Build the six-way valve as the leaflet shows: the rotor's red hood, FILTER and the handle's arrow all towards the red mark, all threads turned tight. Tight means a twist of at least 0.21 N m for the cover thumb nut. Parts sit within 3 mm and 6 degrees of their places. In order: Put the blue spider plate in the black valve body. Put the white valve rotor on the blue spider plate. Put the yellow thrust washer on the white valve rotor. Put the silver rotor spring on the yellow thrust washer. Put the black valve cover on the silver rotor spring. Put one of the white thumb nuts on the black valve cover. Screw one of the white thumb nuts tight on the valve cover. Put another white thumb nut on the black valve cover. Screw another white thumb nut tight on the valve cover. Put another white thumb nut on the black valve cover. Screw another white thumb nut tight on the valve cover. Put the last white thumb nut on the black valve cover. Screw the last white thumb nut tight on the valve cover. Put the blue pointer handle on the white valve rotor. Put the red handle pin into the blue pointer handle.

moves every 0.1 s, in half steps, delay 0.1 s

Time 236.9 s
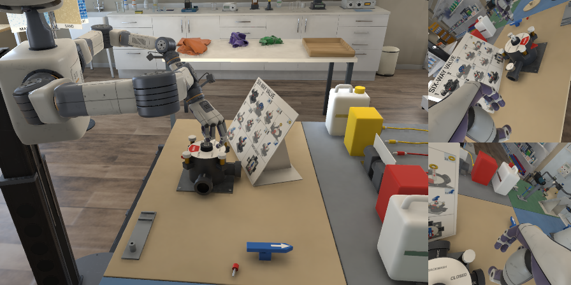C528 R504631490500600501568501426033t516524624i523572625m506574625r490540565l479539559e469567430 L467632605500600500429500570035t515478624i523429625m507428625r490460566l479460559e377577654

R557500380498540499500i500504500m500502500
R557502380499542502500t499492501r500500502
R555510384500540500500e478510455
R554520385498538499500e482512464
R551536391498536499500e487518474
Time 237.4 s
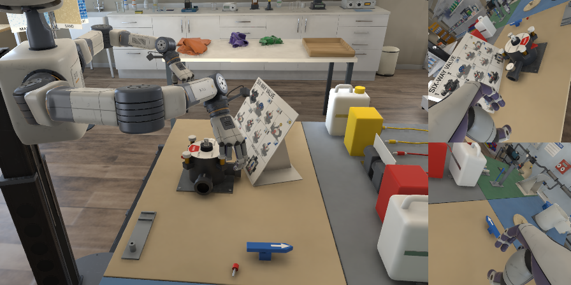C528 R518633460500600501538500407042t515518624i524575625m506576625r490540566l478539560e463570416 L468631605500600500429500570035t515478624i523429625m507428625r490460566l479460559e377577654

R549554397500536500500e495530485
R546568402500534500500e498532492
R545578404498532499500
R543580407498530499500
R543578412498530499500
